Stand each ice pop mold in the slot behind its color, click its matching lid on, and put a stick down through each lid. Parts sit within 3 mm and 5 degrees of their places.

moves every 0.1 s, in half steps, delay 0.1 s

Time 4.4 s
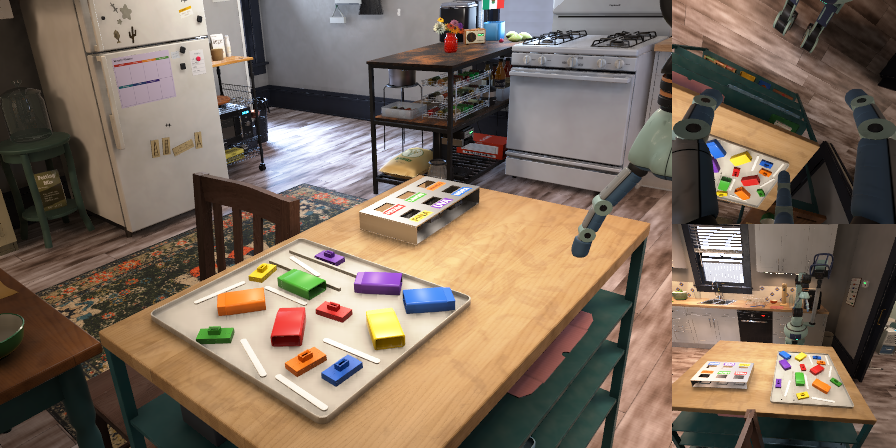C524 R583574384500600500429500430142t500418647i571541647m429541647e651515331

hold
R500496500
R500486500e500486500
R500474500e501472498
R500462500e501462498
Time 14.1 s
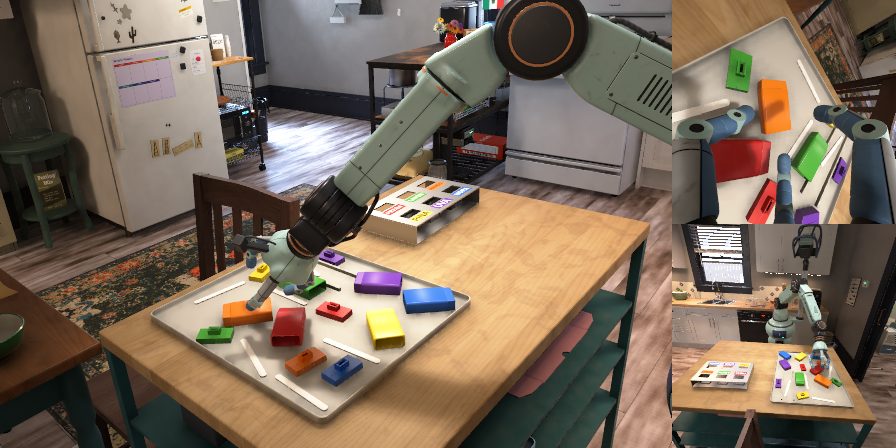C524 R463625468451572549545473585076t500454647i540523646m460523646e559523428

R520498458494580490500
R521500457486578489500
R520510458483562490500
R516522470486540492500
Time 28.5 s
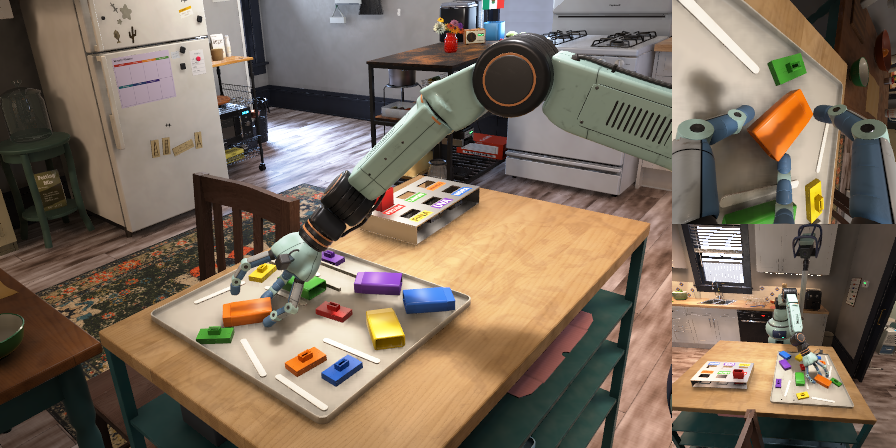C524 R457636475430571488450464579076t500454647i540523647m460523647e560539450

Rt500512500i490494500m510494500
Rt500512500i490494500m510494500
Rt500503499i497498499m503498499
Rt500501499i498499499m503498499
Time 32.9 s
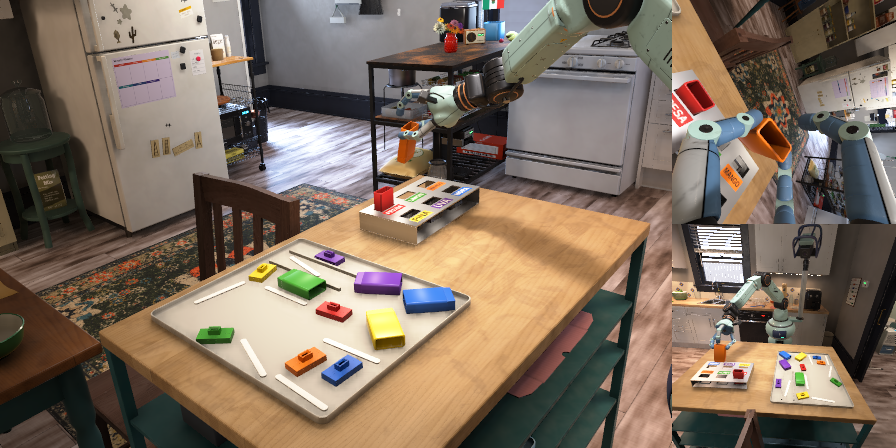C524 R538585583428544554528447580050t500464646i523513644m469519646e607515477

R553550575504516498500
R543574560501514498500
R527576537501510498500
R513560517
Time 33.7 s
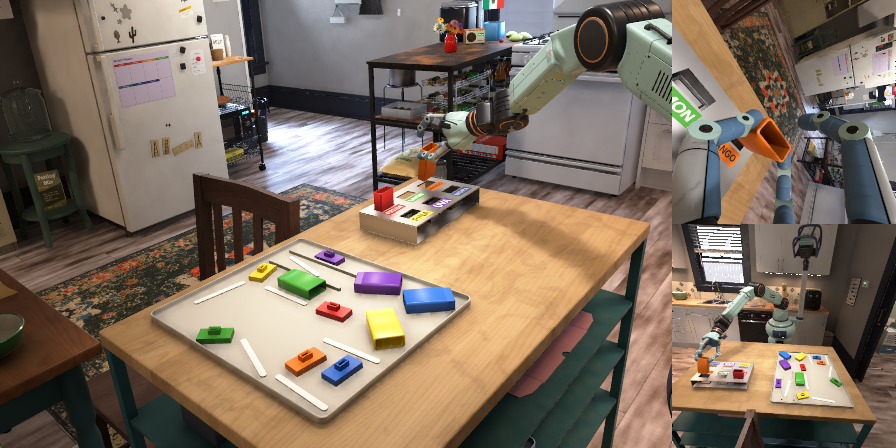C524 R550605600437544563537445575050t500464646i523513644m468518647e610533489

R500500500
hold
R500502500
R500510500503500499500
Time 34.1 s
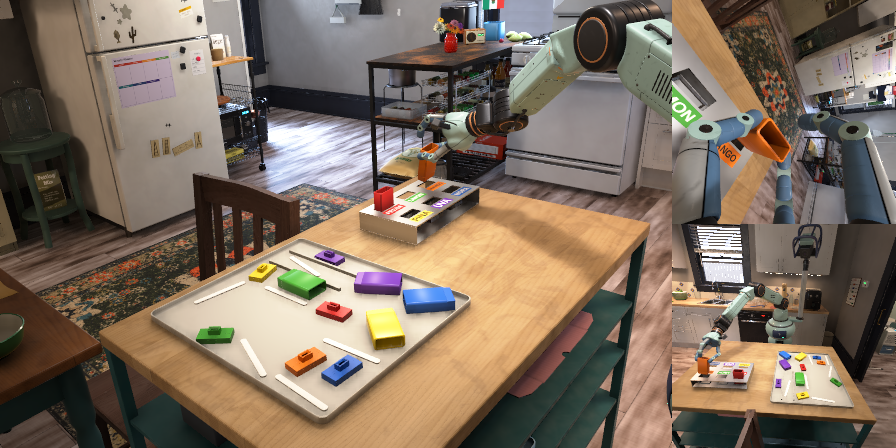C524 R550605600437544563537445575050t500464646i523513644m468518647e610533489

R500518500504500498500
R499518502
R500514500501500498500
R500512500
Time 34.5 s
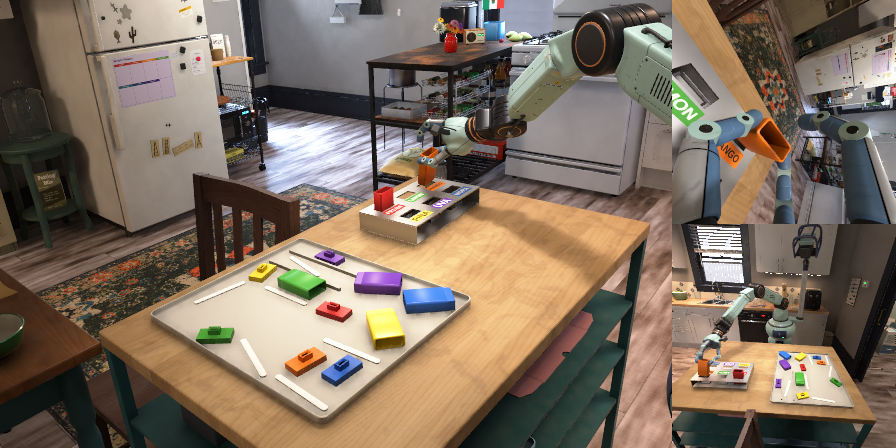C524 R550608600437544564536443574050t500464646i523513644m468518647e609535489

R500510500
R500510500
R502508501
R501506503
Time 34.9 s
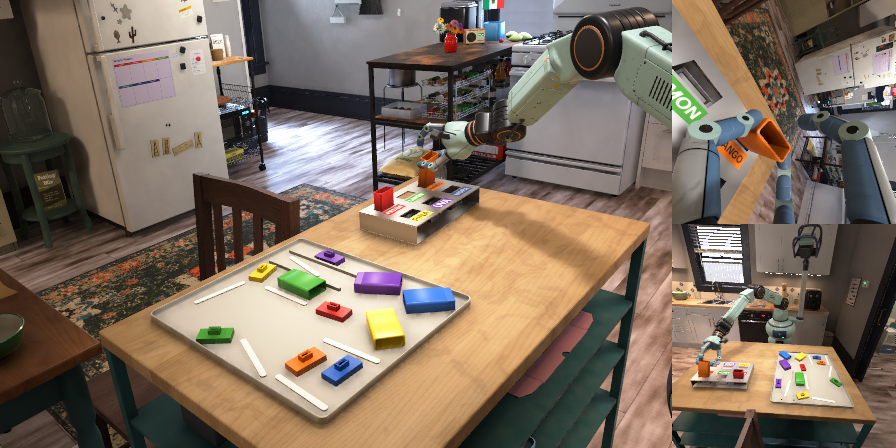C524 R550610600437544564536443574050t500464646i523513644m468518647e609536490

hold
R500502500
hold
hold
R500502504497498501500
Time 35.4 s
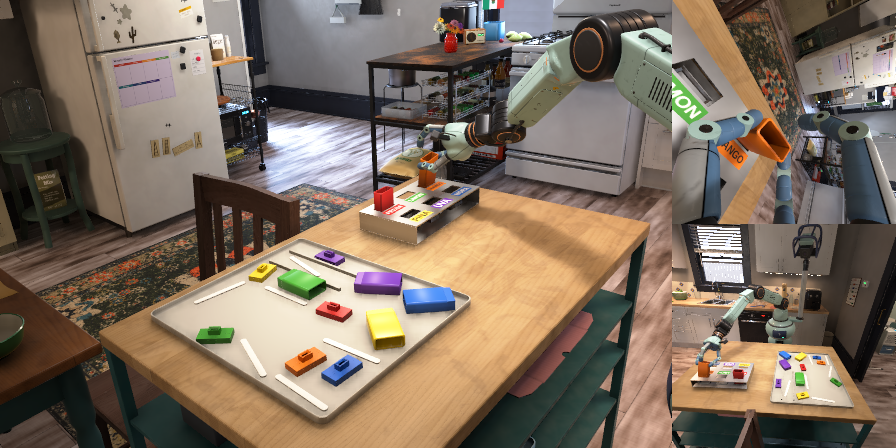C524 R550611600437544564536443574050t500464646i523513644m468518647e609537490

R499502509
R500506507497498501500
R499508502m508491497
R500506493
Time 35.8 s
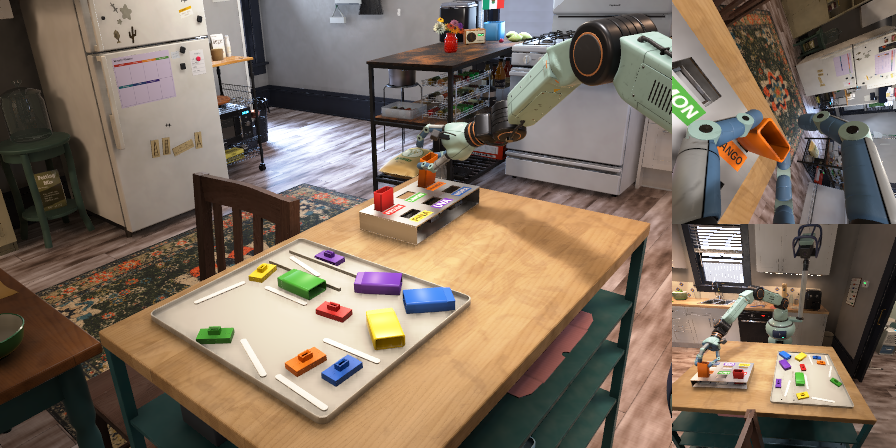C524 R550612602436545563535445575050t500464646i523513644m467518647e610539491

R501504487
R502506489498500499500
R498508499495500497500
R496510507489500496500
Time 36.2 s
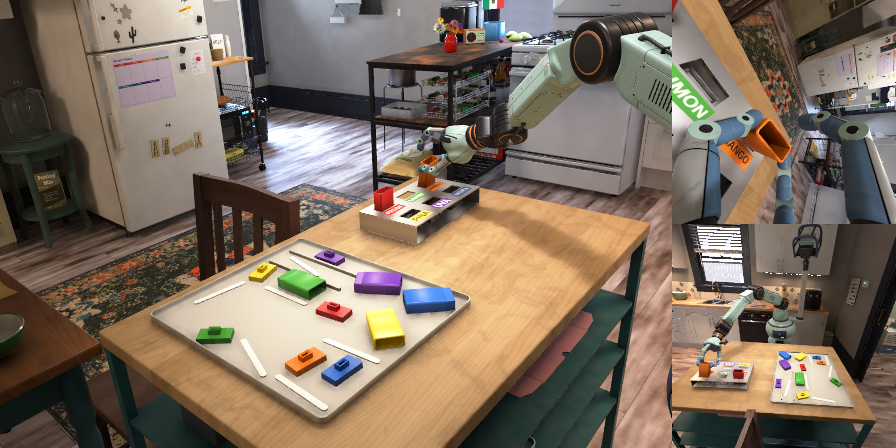C524 R550613600436545562535445576050t500464646i523513644m468519646e610538491

R496512511484500495500
R493516517478498494500
R492516521475500492500
R496520519481502493500
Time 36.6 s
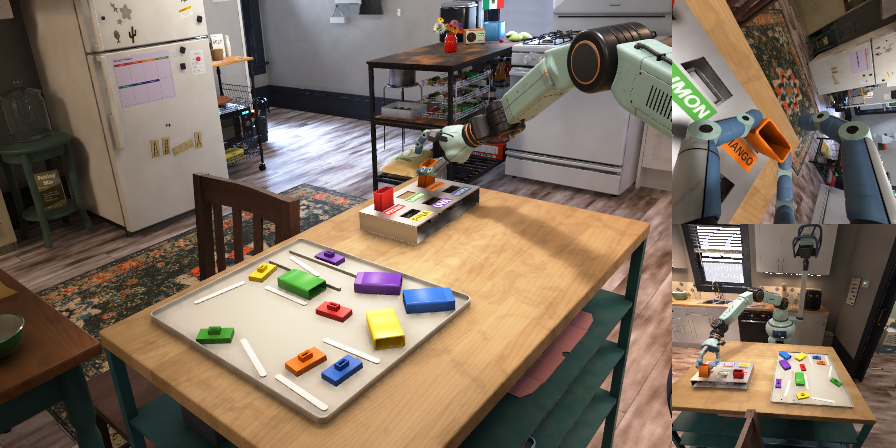C524 R549616602438554556533453582050t500464646i523513644m469519646e609543492

R497520510490502497500
R500516504
R500512500t500506499m505493498
R500506500t500502500m502498500
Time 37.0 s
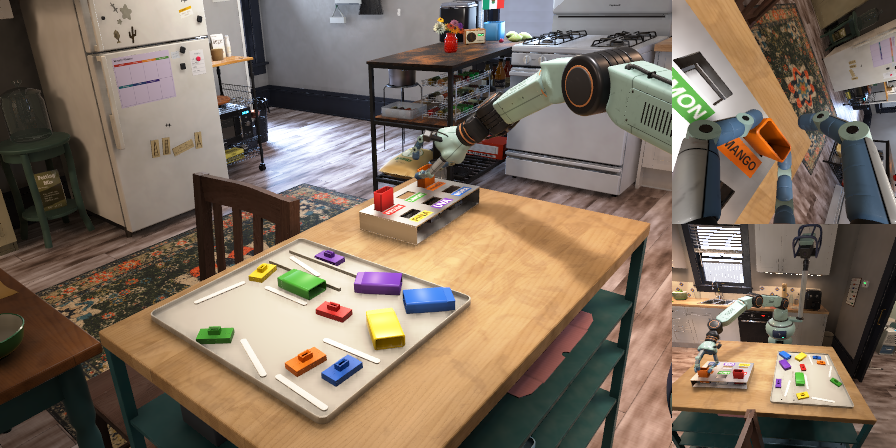C524 R548620605440561551532459586050t500464646i523513644m469519646e609552494

Rt500499500i501501500m499500500
R500504500t500496500i503502500m497501500
Rt500494500i505503500m495501500
Rt500490500i512507502m492503500
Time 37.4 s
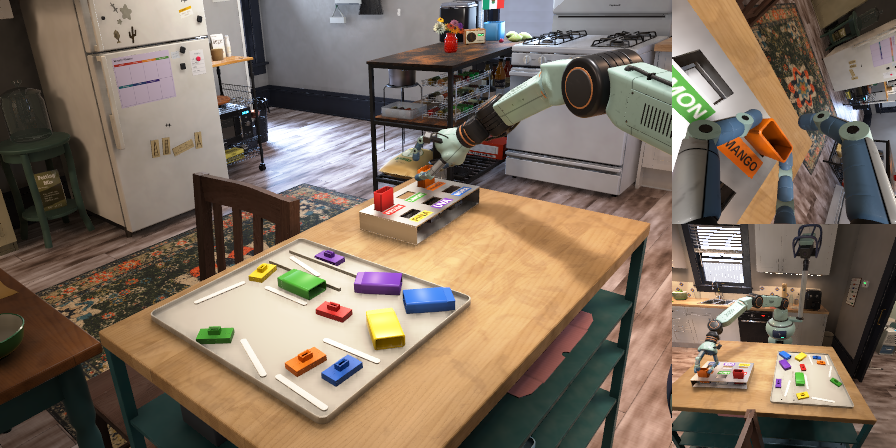C524 R548621605440561551532459586053t500463647i524514644m468521646e609553494

Rt500494500i512507502m495502500
Rt500497500m497501500
Ri505503501
hold
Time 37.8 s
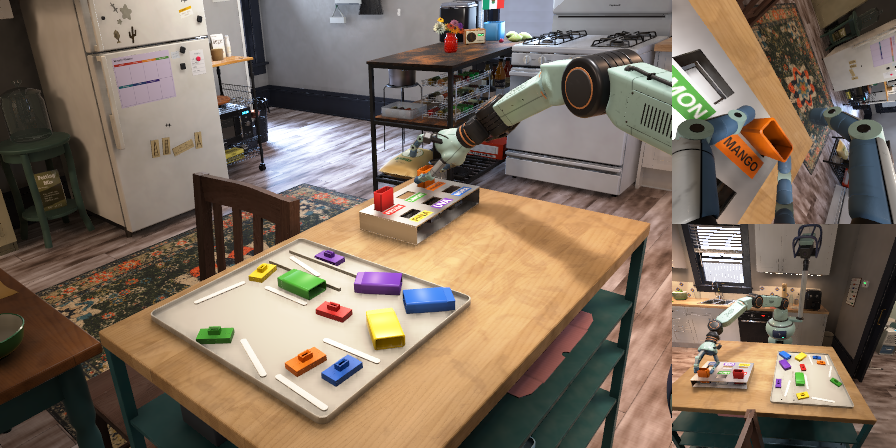C524 R548621605440561552532459586071t500455646i536521646m462523646e609553494

Ri502501501
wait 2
R501462494498500499500t500499500i501501500m499500500
R501422487496502500500i501501500
R502396478489506503500
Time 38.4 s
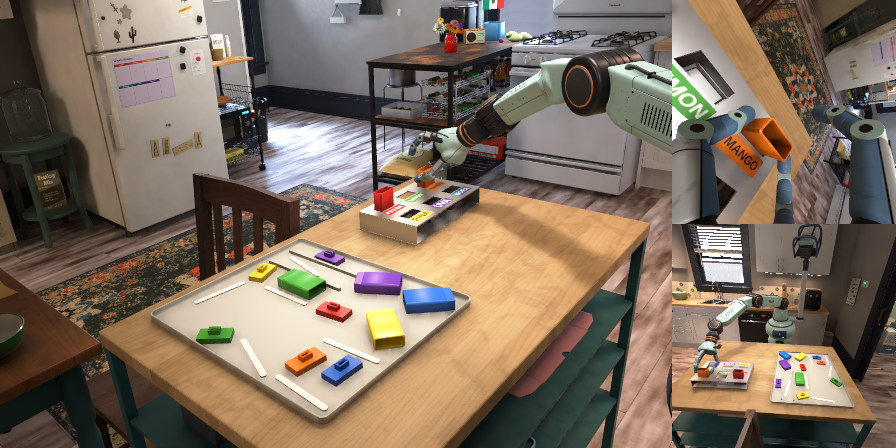C524 R548618604440562551532460586073t500455647i539522647m461523646e609550494

R500392468481510505500
R496396447475514506500
R491418425473516507500
R484450405469516510500
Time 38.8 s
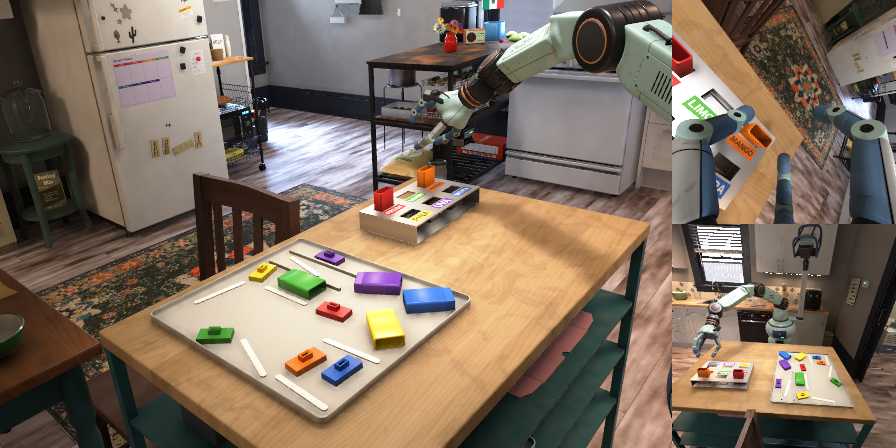C524 R548596597442566548540472587075t500454646i539523647m461523646e609530487

R478480387466518510500
R476506384464518509500
R476520384463520511500
R477528385461520512500
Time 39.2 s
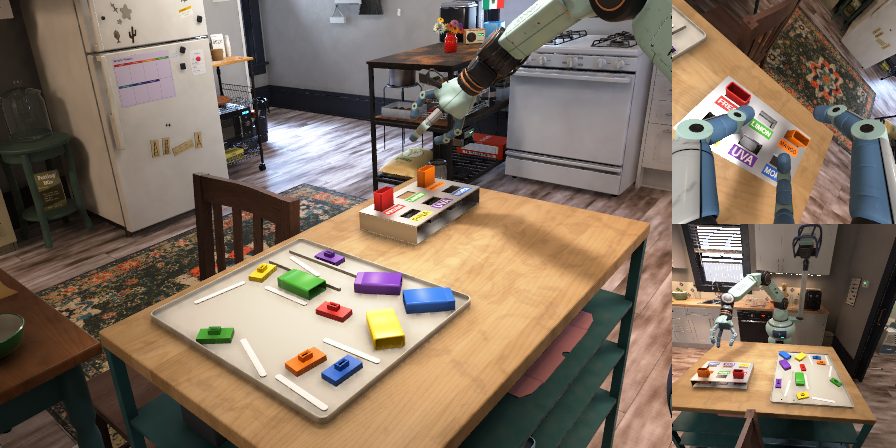C524 R544590574442571540553496585075t500454646i539523647m461523646e608511474

R477528385459520511500
R476526386459522511500
R476526384458522512500
R477526385459522511500
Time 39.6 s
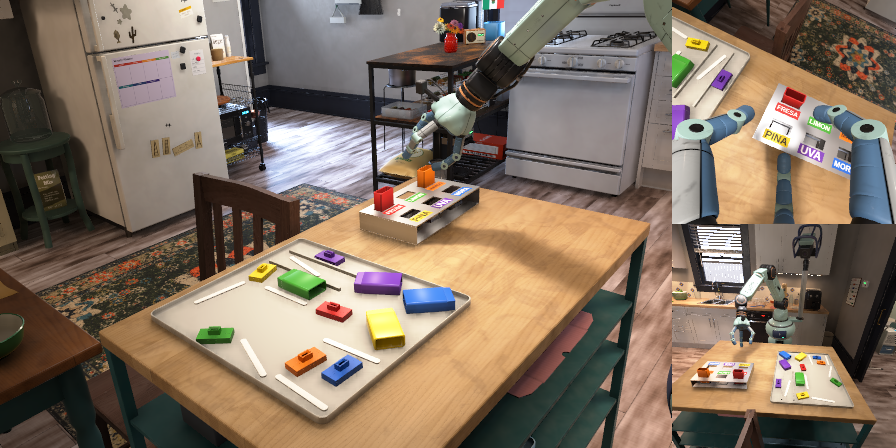C524 R539595548441576528565524572075t500454646i539523647m461523646e607502464

R476526386459522511500
R476526386461520512500
R476526386462520513500
R477528385463520511500
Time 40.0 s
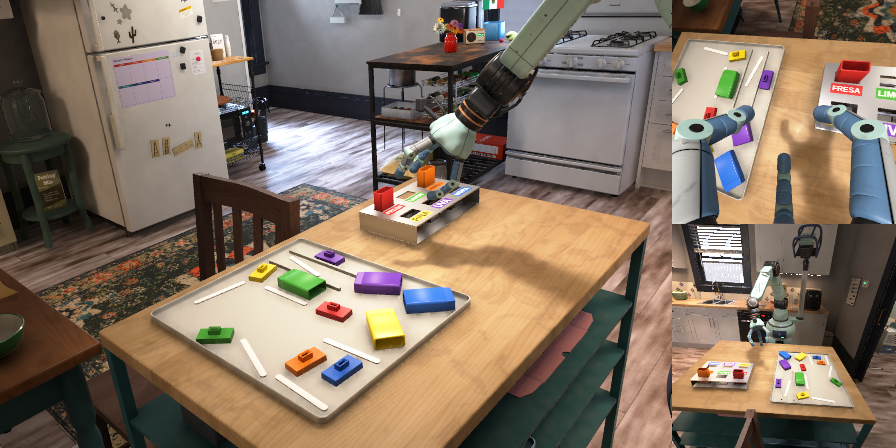C524 R534601522438577515572549549075t500454646i539523647m461523646e606496456

R477528385464518509500
R478530387467516509500
R478538387469516510500
R481554398472514509500
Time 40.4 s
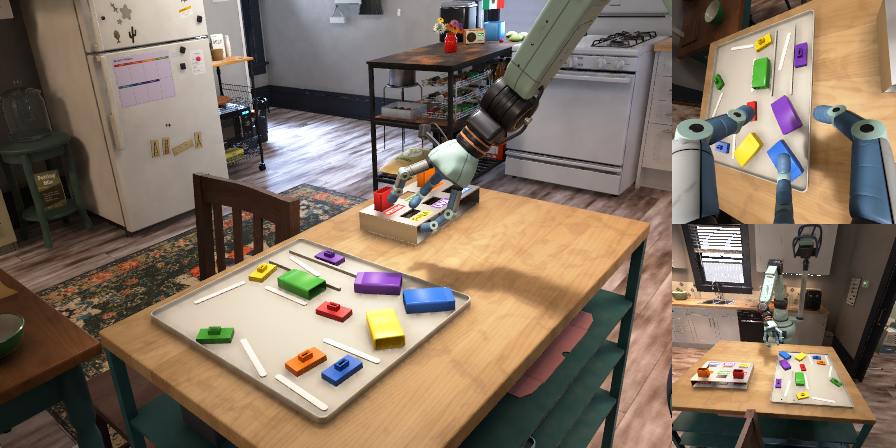C524 R529607497434575505573564523075t500454646i539523647m461523646e603494449

R485568412477512507500
R487570439484508504500
R493564465491504504500
R497544485495502501500
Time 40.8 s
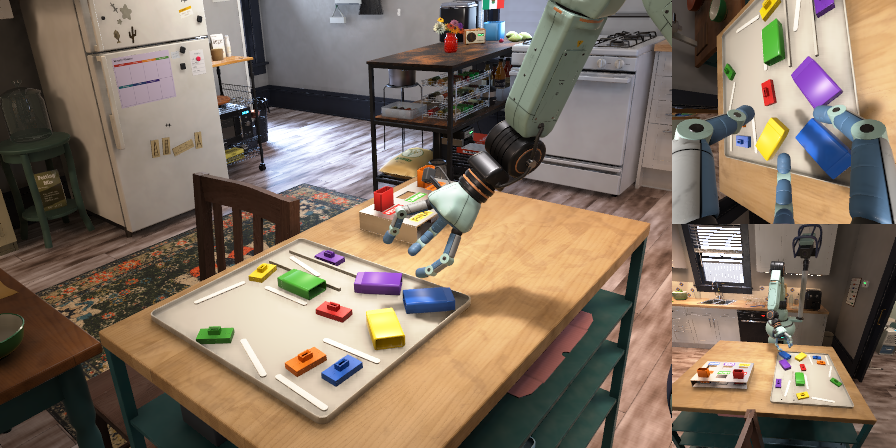C524 R526620478430572499571570505075t500454646i539523647m461523646e596498450

R500522493497502501500
R499508497
hold
R500500500
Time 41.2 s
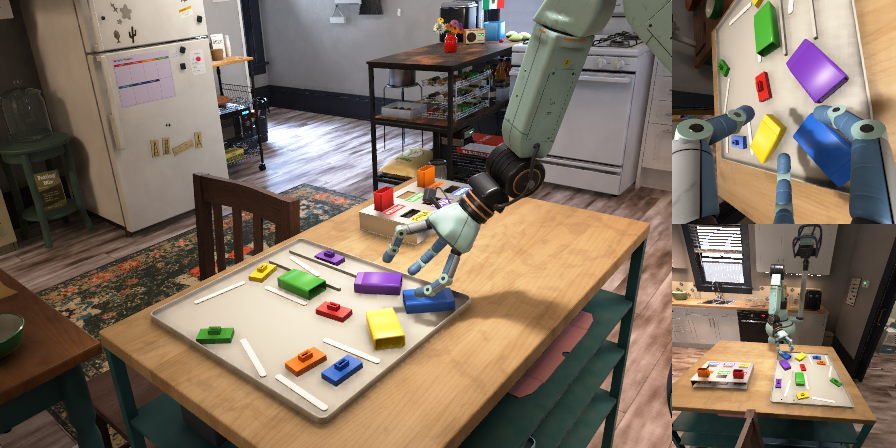C524 R525626476429571498571571502075t500454646i539523647m461523646e592502453

hold
R500502500
R496522500
R491542499
R493548500
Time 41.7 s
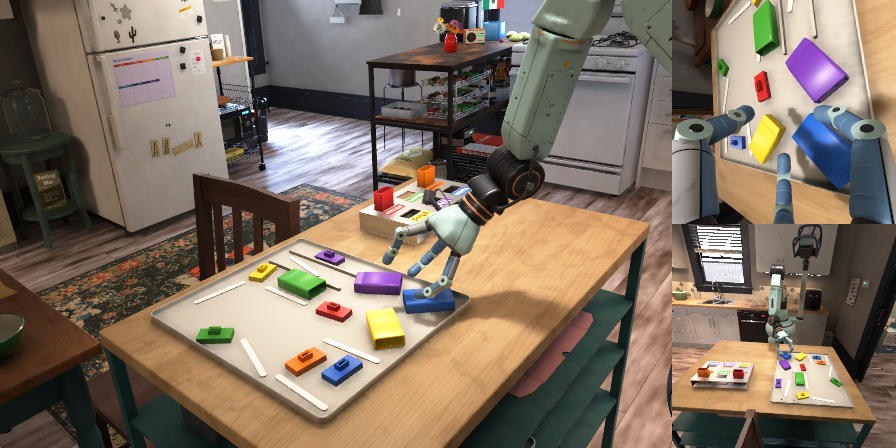C524 R525628476429571498571571503075t500454646i539523647m461523646e591503454

R498542499
R501524498
hold
hold
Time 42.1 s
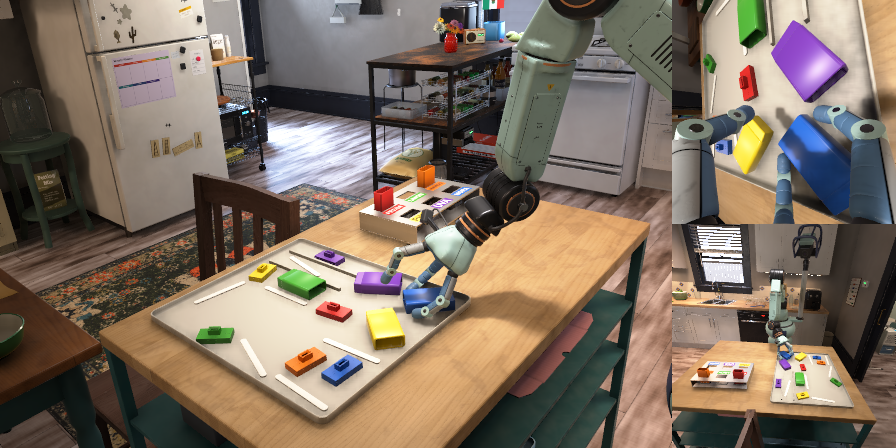C524 R524637475429571498571571503075t500454646i539523647m461523646e586510458

Rt500505500i496497500m504498500
hold
Rt500505500i496497500m504498500
Rt500505500i495497500m504498500
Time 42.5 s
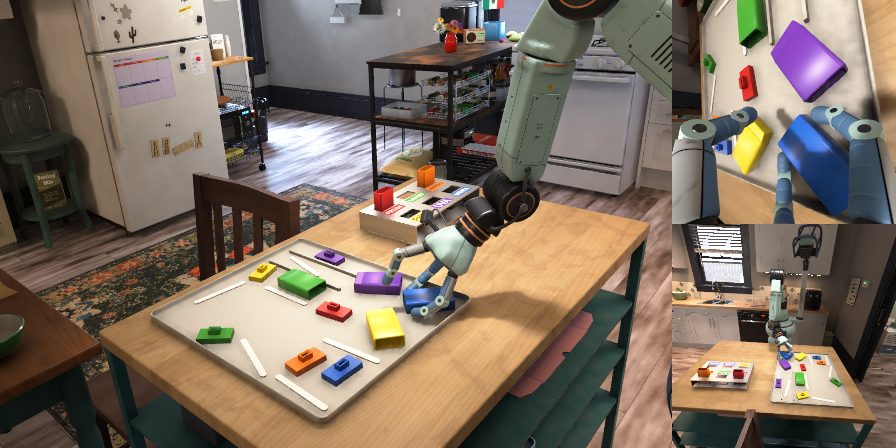C524 R524637475429571498571571502068t500458647i536521647m464521646e586510458

Rt500501500i498499500m502499500
Rt500502499i497498499m503498499
Rt500502500i497499500m502499500
Ri497498499m502499500
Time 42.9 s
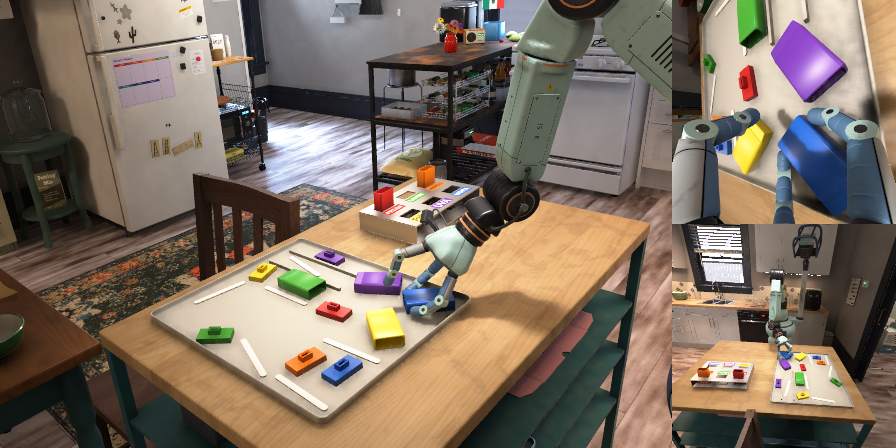C524 R524637475429571498571571502061t500461646i533519647m466519646e586510458

Rt500502500m502499500
hold
R500498500i500501500
R500484500m502499500
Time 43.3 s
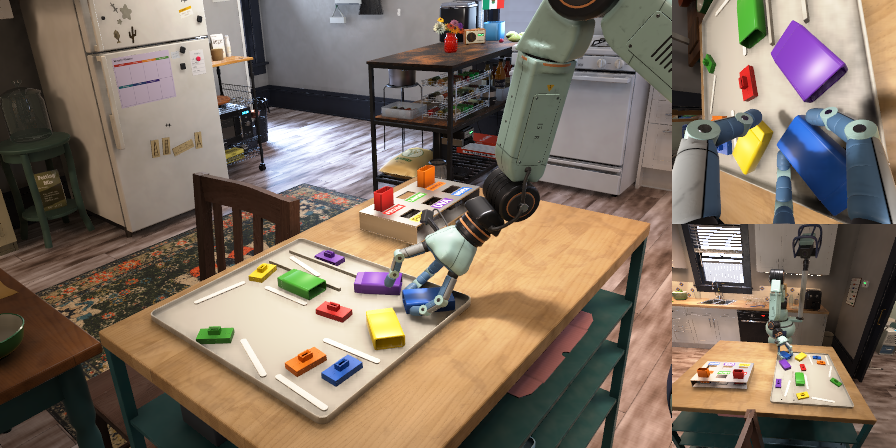C524 R524637475429571498571571502059t500463646i532518646m466519646e586510458

R502468501499500502500
R502446501500498504500i499500500
R502430501499500506500m502499500
R500422500500500507500i498500500
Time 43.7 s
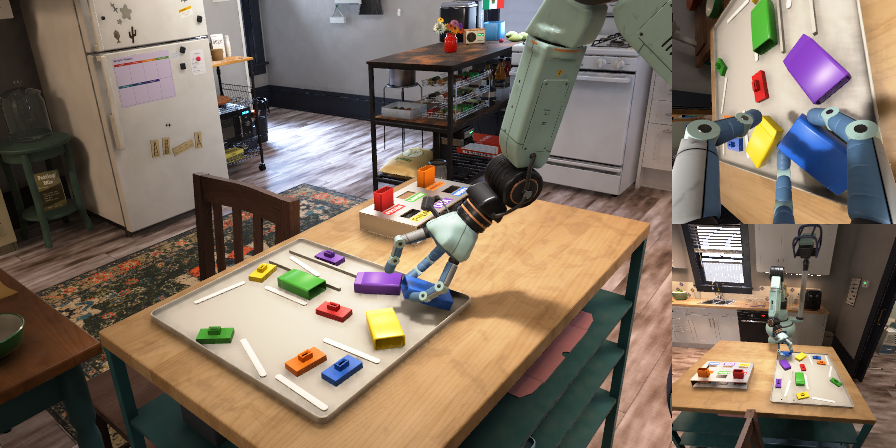C524 R524628476428569497569572503059t500463646i533519646m467519647e590505455

R501422498
R501436498500500504500i497500500m502500500
R500456500i497499500
R499474502m503500500
